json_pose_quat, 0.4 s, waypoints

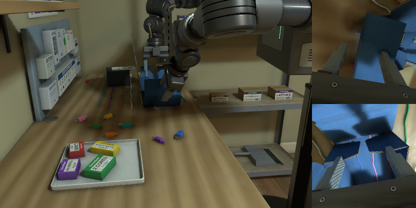R 559 -180 81, -3 18 -98, -99 -15 0, 76. L 517 87 83, 35 -57 -74, 11 -76 64, 59. Base. Camera 489 1053 371, 6 -94 -33, -100 -5 -2
{"right": {"position": [0.559, -0.180, 0.081], "rotation": [0.058, -0.756, 0.649, 0.070], "gripper": 0.076}, "left": {"position": [0.517, 0.087, 0.083], "rotation": [0.327, 0.926, 0.113, 0.148], "gripper": 0.059}, "base": [0.000, 0.000, 0.000]}

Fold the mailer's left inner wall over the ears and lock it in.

{"right": {"position": [0.558, -0.181, 0.070], "rotation": [0.057, -0.753, 0.652, 0.066], "gripper": 0.061}, "left": {"position": [0.526, 0.030, 0.083], "rotation": [0.327, 0.927, 0.113, 0.147]}}
